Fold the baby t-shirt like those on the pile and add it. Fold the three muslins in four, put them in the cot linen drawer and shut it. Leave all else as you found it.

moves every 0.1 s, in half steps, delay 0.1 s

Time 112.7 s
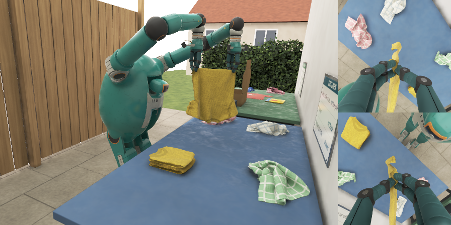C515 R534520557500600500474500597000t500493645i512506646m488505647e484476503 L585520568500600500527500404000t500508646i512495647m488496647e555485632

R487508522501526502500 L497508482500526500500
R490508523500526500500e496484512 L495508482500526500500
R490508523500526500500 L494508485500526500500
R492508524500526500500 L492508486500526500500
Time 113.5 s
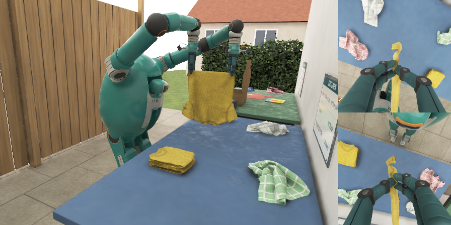C515 R529524568500600500513500599000t500493645i512506646m488505647e485472508 L583524561500600500487500401000t500508646i512495647m488496647e555487627

R501516536500524500500 L491516486500526500500
R506518538500526500500 L492518490500526500500
R511518539500526500500e513492534 L493518492500526500500
R514518542500522500500e515492539 L496518495500522500500
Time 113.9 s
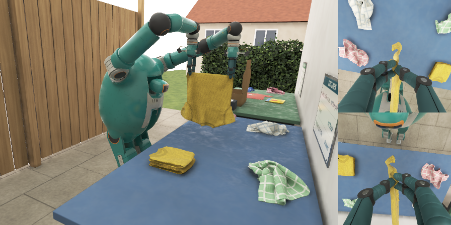C515 R529528576500600500532500595000t500493645i512506646m488505647e488471514 L581528558500600500468500405000t500508646i512495647m488496647e555489625

R517518545500518500500 L499518503500518500500
R523520549502512499500 L509520518
R527518554 L518518536500504500500
R530522561500500500500 L528522556
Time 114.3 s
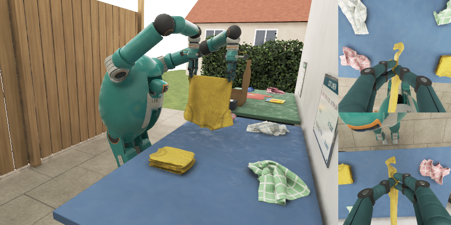C515 R534532587500600500545500589000t500493645i512506646m488505647e494472526 L581532560501600500456500410000t500508646i512495647m488496647e558492630

R532524567e531516570 L536524572
R536524572e527516577 L543524584
R533526564 L541524579
R505534507 L509534518501500502500
